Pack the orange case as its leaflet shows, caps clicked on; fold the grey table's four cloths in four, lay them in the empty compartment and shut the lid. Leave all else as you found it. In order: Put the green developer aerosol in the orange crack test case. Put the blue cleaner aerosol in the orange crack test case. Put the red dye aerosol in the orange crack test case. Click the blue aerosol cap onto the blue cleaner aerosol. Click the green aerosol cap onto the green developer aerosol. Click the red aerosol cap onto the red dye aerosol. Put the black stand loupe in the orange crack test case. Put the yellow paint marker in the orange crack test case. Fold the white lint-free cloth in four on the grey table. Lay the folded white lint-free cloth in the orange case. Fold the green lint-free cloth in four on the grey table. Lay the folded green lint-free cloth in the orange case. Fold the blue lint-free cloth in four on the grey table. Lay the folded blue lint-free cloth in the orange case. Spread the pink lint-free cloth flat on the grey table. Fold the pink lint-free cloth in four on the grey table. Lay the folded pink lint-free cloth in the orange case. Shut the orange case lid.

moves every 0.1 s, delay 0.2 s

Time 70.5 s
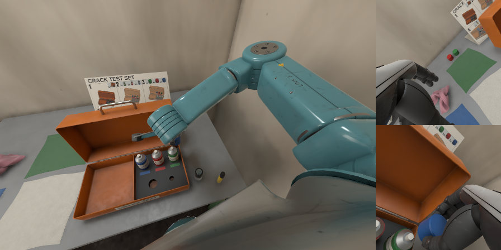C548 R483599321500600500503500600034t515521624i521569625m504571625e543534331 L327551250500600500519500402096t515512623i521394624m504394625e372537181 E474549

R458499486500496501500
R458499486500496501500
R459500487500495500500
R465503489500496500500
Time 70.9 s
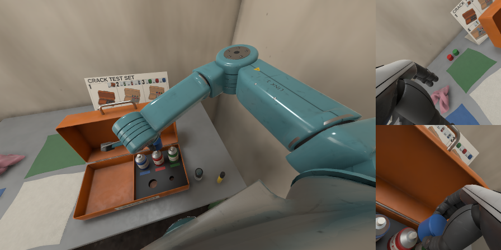C548 R465599315500600500496500600034t515521624i521569625m504571625e526535327 L327551250500600500519500402096t515512623i521394624m504394625e372537181 E474549

R472507491500497501500
R483511494500498501500
R493512498
R499510500
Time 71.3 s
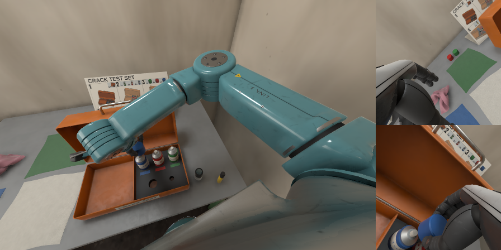C548 R450600310501600500491500600034t515521624i521569625m504571625e514536321 L327552250500600500519500402096t515512623i521394624m504394625e372537181 E474549

R500508500
R500505500
hold
hold
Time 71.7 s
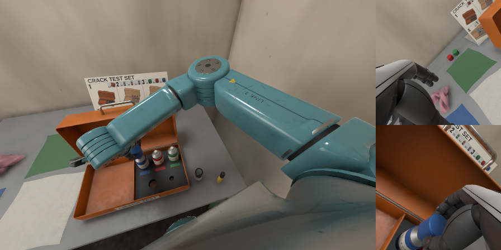C548 R448604310500600500490500599034t515521624i521569625m504571625e512539320 L327551250500600500519500402096t515512623i521394624m504394625e372537181 E474549

hold
Rt503531490
R500501500
R500503500501500500500
R500504500e499508499
R501504499501500499500e501510500
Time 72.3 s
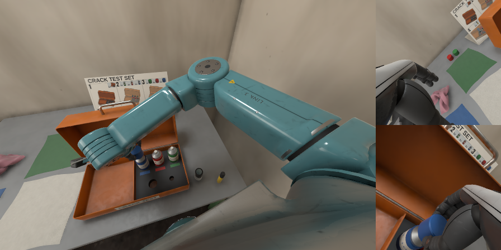C548 R448605310500600500490500599034t516521624i521569625m504571625e512539320 L327551250500600500519500402096t515512623i521394624m504394625e372537181 E474549

R501504500e500512499
R500506500501500500500
R500507500
R500508499
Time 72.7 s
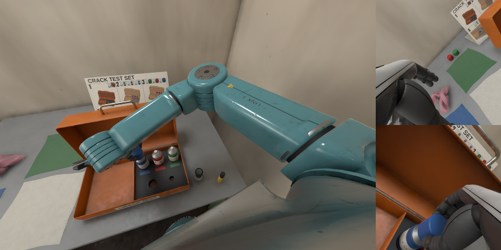C548 R448607310501600501490499599035t516521624i521570625m504571625e512543319 L327552250500600500519500402096t515512623i521394624m504394625e372537181 E474549

R500507500e501511499
R500507500e502514499
R500508500e502513499
R500508500e501509499
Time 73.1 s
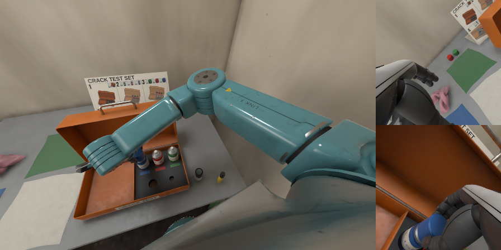C548 R448610310501600502490498599035t516520624i521570625m504571625e512546319 L327552250500600500519500402096t515512623i521394624m504394625e372537181 E474549

R500506500
R500505500
R500504500
hold
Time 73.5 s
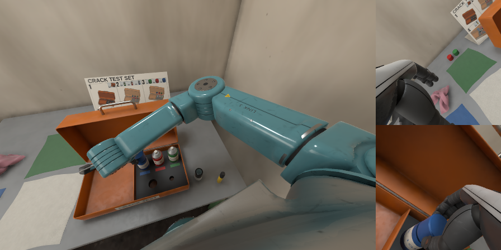C548 R448613310501600502490498599036t516520624i521570625m504571625e512550319 L327552250500600500519500402096t515512623i521394624m504394625e372537181 E474549

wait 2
R500501500
R500502500
hold
R500502499
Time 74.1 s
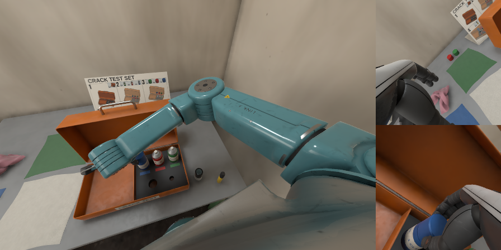C548 R448614310501600502490498599036t516520624i521570625m504571625e512551319 L327552250500600500519500402096t515512623i521394624m504394625e372537181 E474549

R500503499
hold
R500504500
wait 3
R501505499
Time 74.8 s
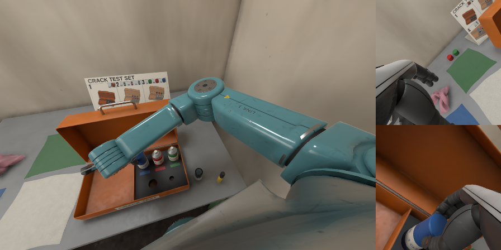C548 R448614310501600502490498599036t516520624i521570625m504571625e512551319 L327552250500600500519500402096t515512623i521394624m504394625e372537181 E474549

R501506499
hold
hold
hold
R500504500
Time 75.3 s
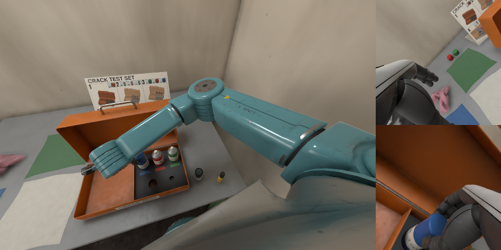C548 R448615310500600502490498599036t516520624i521570625m504571625e512551319 L327552250500600500519500402096t515512623i521394624m504394625e372537181 E474549

R500502500
R500500500
R501499500
R500497500
R500496500
R500495500
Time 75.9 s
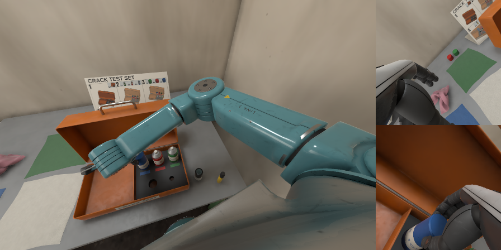C548 R448614310501600502490498599036t516520624i521570625m504571625e512551319 L327552250500600500519500402096t515512623i521394624m504394625e372537181 E474549

R500495500
hold
hold
hold
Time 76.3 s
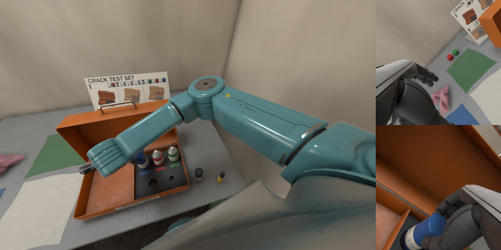C548 R448613310501600502490498599036t516520624i521570625m504571625e512550319 L327552250500600500519500402096t515512623i521394624m504394625e372537181 E474549

R500502500
R500504500t501532490i499479493
R500504500
R500504500
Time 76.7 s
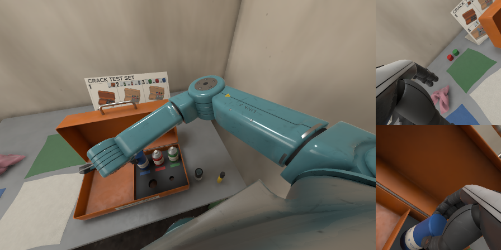C548 R448613310501600502490498599036t516520624i521570625m504571625e512550319 L327552250500600500519500402096t515512623i521394624m504394625e372537181 E474549

hold
hold
hold
Rt500517496i499489497m500494498
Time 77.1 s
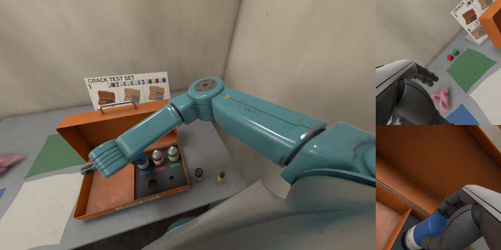C548 R448614310501600502490498599036t516520624i521570625m504572625e512550319 L327552250500600500519500402096t515512623i521394624m504394625e372537181 E474549

Rt500501500i500499500m500499500
Rt500499500i500501500m500501500
Rt500499500i500502500m500502500
Rt500499500i500502500m500502500
Rt500498500i500502500m500503500
Rt500493500i500509500m500508500
Rt500489500i500513500m500513500
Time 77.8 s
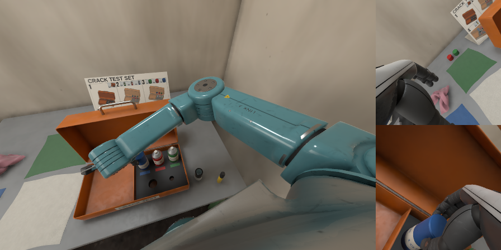C548 R448614310501600502490498599041t516517624i521573625m504574625e512550319 L327552250500600500519500402096t515512623i521394624m504394625e372537181 E474549

Ri500512500
hold
hold
hold
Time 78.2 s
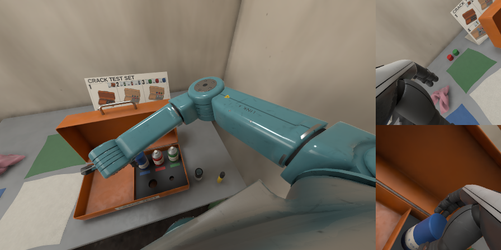C548 R448614310501600502490498599062t516508624i521585626m504586626e512550319 L327552250500600500519500402096t515512623i521394624m504394625e372537181 E474549

Rt499500500
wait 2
R500492500
R501482500499500500500
R503472501
R507467503499500501500
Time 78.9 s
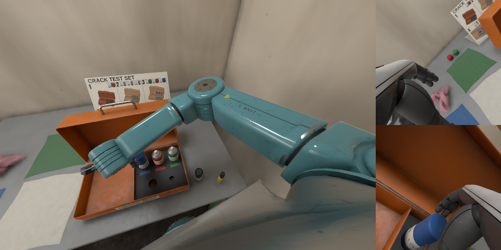C548 R448613310501600502490498599066t515506624i522587626m504588625e512550319 L327552250500600500519500402096t515512623i521394624m504394625e372537181 E474549

R519471507499502501500e518475513
R532480511499503500500e527477516
R540488513499504499500
R543493514500505499500e534486514
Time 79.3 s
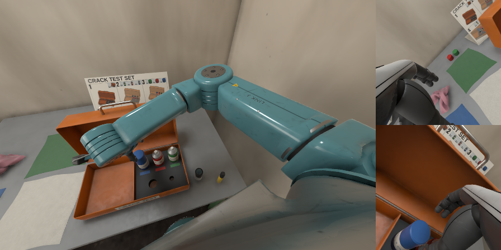C548 R452601311499600501491499600066t515506624i522587626m504588625e517542322 L327552250500600500519500402096t515512623i521394624m504394625e372537181 E474549

R543496514500505500500e534474511
R543496514500504500500e536471509
R544496515500504499500e540481508
R544496515499504499500
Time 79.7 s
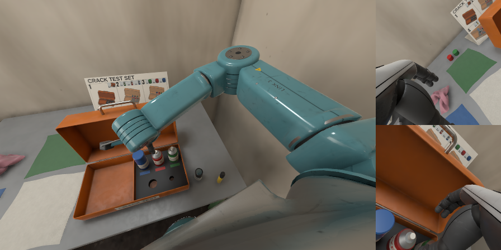C548 R469597317499600500497499600066t515506624i522587626m504588625e531533328 L327552250500600500519500402096t515512623i521394624m504394625e372537181 E474549

R543496515499505499500
R543496515500504499500
R541495519
R538493524500498500500
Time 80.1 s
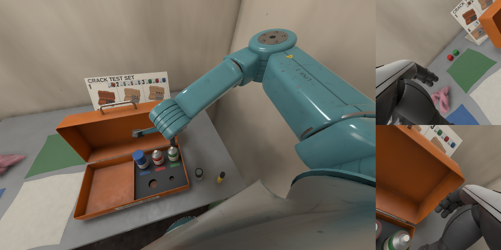C548 R488595323499600500503500600066t515506624i522587626m504588625e549528331 L327551250500600500519500402096t515512623i521394624m504394625e372537181 E474549

R534492528500494500500
R531492532500490499500
R527492536500489499500
R522492539500489500500
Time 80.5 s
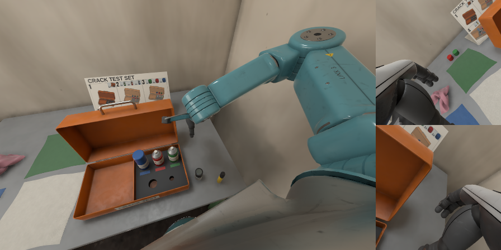C548 R504592333499600500501500600066t515506624i522587626m504588625e572526329 L327552250500600500519500402096t515512623i521394624m504394625e372537181 E474549

R513494541500488500500
R504496544501488500500
R497498543501489500500
R495500539500490500500
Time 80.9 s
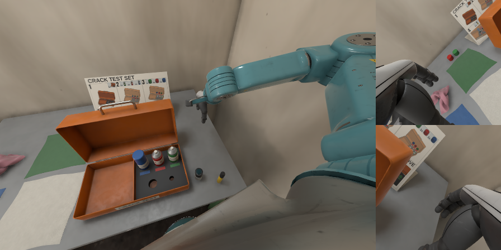C548 R513589349500600499484501599066t515506624i521587626m504588625e589527322 L327551250500600500519500402096t515512623i521394624m504394625e372537181 E474549

R494500531500492500500
R496500522501495501500
R497500512501497501500
hold
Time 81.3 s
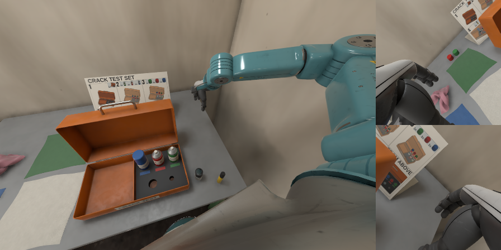C548 R512589365501600499470501595066t515506624i521587626m504588625e589528322 L327552250500600500519500402096t515512623i521394624m504394625e372537181 E474549

hold
hold
B500502498
B498507490
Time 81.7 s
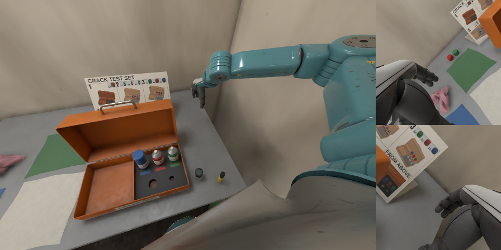C548 R511589368500600500467500594066t515506624i521587626m504588625e588528323 L327552250500600500519500402096t515512623i521394624m504394625e372537181 E474549

B496514479
B495522468
B494529459
B493535450
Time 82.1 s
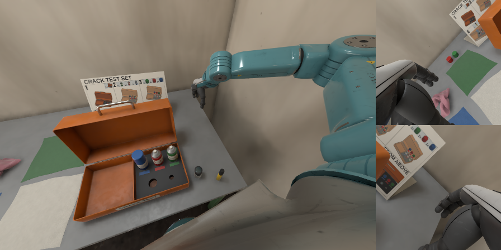C548 R511589368500600500467500595066t515506624i521587626m504588625e588528324 L327551250500600500519500402096t515512623i521394624m504394625e373537180 E474549

B492540442
B492545435
B491549430
B491552426
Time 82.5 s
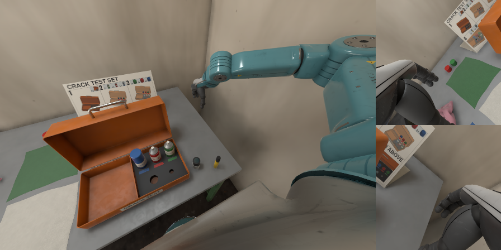C548 R511589368500600500467500595066t515506624i521587626m504588625e587528326 L327551250500600500519500402096t515512623i521394624m504394625e375537180 E474549

B491553423
B491554422
B490553423
B490551426
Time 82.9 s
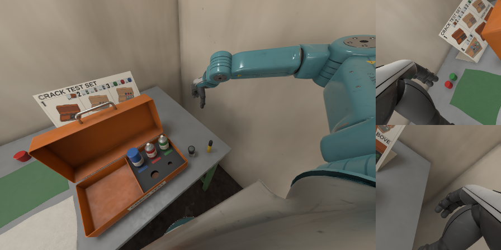C548 R511589368500600500467500595066t515506624i521587626m504588625e587528327 L327552250500600500519500402096t515512623i521394624m504394625e376537180 E474549

B491549430
B492545435
B493540442
B493535450
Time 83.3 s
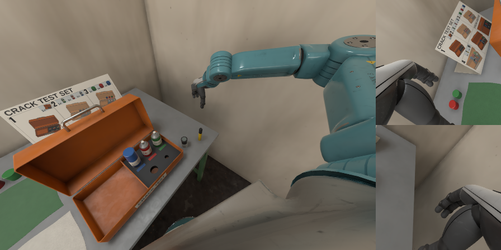C548 R511589368499600500467499595066t515506624i521587626m504588625e588528326 L327551250500600500519500402096t515512623i521394624m504394625e375537180 E474549

B494529458
B495522468
B497515478
B498507489
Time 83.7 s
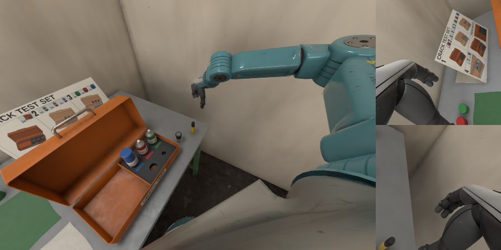C548 R511589368500600500467500595066t515506624i521587626m504588625e588528325 L327552250500600500519500402096t515512623i521394624m504394625e374537181 E474549

hold
hold
hold
hold
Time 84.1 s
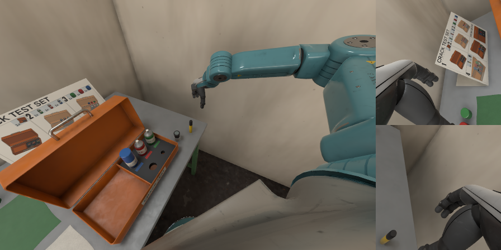C548 R511589368500600500467500595066t515506624i521587626m504588625e588528322 L327552250500600500519500402096t515512623i521394624m504394625e372537181 E474549

hold
hold
hold
E510500
E534500
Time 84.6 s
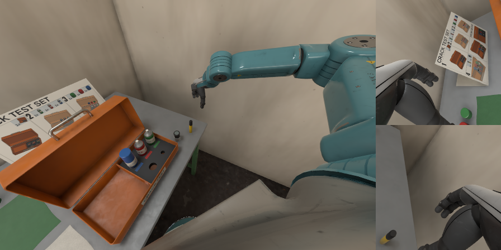C548 R511589368500600500467500595066t515506624i521587626m504588625e588528323 L327552250500600500519500402096t515512623i521394624m504394625e372537181 E474549

E567500
E597500
E614500
E612500
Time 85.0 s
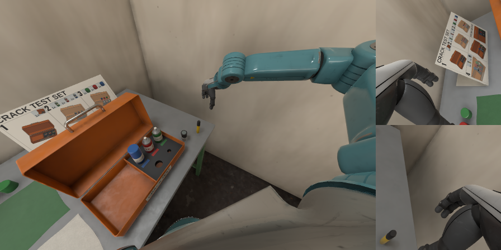C548 R528589366500600500479500598066t515506624i521587626m504588625e599528311 L331552271500600500507500400096t515512623i521394624m504394625e367537197 E481549

E592500
E559500
hold
hold
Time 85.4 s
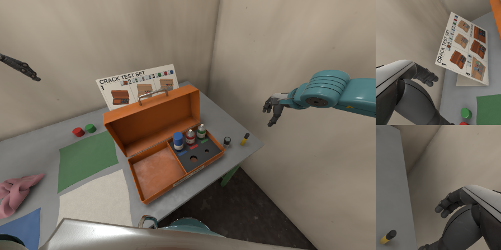C548 R586589337500600500526500597066t515506624i521587626m504588625e625528256 L368552343500600500461500408096t515512623i521394624m504394625e367537261 E508549

hold
hold
hold
hold
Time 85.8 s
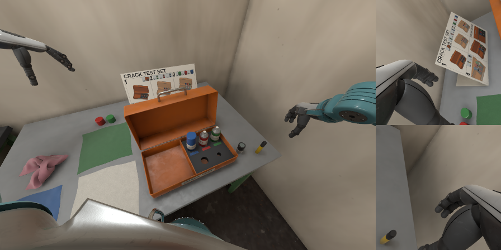C548 R597589328500600500536500593066t515506624i521587626m504588625e627528243 L380552356500600500451500413096t515512623i521394624m504394625e371537274 E514549

L500505503500497500500t500498501i500502501m500502500
L499511506500494500500t500493501i500507501m500508500
L499517509500491500500t500489501i500511501m500512500
L498521512501488500500t500488500i500513500m500512500
L498525514501486500500t500494500i500505500m500501500
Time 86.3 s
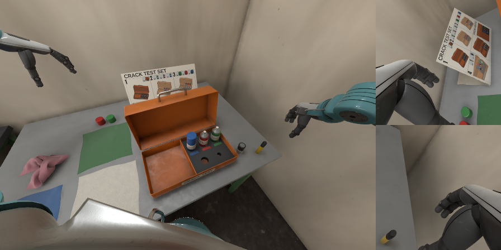C548 R597589328500600500536500593066t515506624i521587626m504588625e627528243 L380555357500600500456500410093t515507624i521400626m504399625e371537273 E514549

L498527516501485500500t500489501i500506501m500503500
L498527516501484500500t500497500i500502500
L498527516501484500500t500497500i500503500m500505500
L498527516501484500500t500501500i500498500m500501500
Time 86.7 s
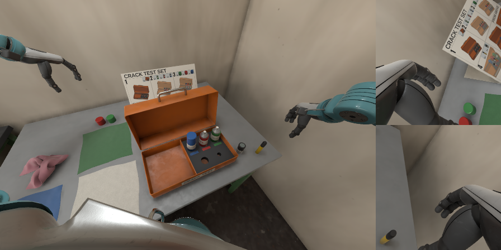C548 R597589328500600500536500593066t515506624i521587626m504588625e627528243 L379565363500600500476500403072t515495625i521410626m504406625e370537272 E514549

L498528516501485500500t500485500i500507500m500505500
L498527516501485500500t499500500i500501500m500502500
L498527516501484500500t500494500i500504500m500503500
L498527515501484500500t500507499i500497499
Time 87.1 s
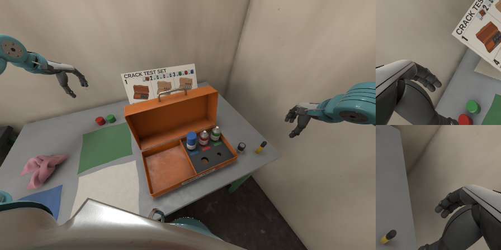C548 R597589328500600500536500593066t515506624i521587626m504588625e627528243 L378577370500600501499501400061t515488625i521414626m504411625e371541274 E514549

L498527515501484500500
L499528514500485501500i500498500
L499528514500485501500
L499529513501486500500t500501500m500499500
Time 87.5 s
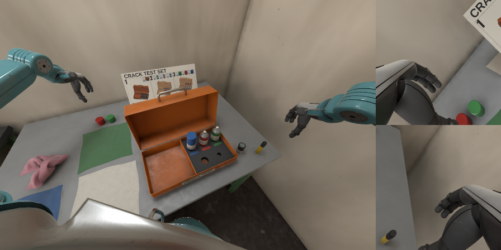C548 R597589328500600500536500593066t515506624i521587626m504588625e627528243 L377588377500600502522502402066t515493624i521412625m504412625e374548279 E514549

L499531511501488500500
L500534510501493500500
L500537510
L501539509500500501500
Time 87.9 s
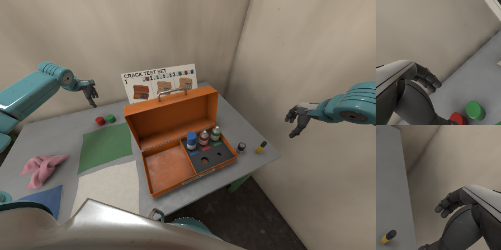C548 R597589328500600500536500593066t515506624i521587626m504588625e627528243 L377601382500600502540502408068t515495624i521412626m504411625e379555285 E514549

L501539507
L501536506
L501533505
L501527504
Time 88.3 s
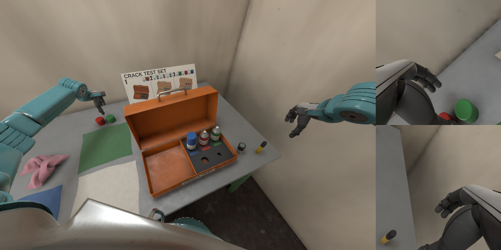C548 R597589328500600500536500593066t515506624i521587626m504588625e627528243 L377617385499600502540502409068t515495624i521412626m504411625e385562289 E514549

L501520503
L500510501
L500503500
hold
